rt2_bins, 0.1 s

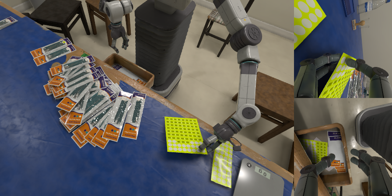R 415 -55 779, 2 10 -99, -99 13 -1, 38, tips 0 -28 146, 12 27 146, -12 26 146. L 724 618 818, 82 -32 -48, 37 -35 86, 9, tips 0 15 130, 12 -11 130, -12 -11 130. Camera 1006 507 1474, -47 -27 -84, -57 82 5

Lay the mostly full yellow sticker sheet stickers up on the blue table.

0 129 117 135 128 129 121 178 128 128 128 128 128 128 128 128 128 128 128 126 139 136 126 219 128 129 128 128 126 128 128 126 128
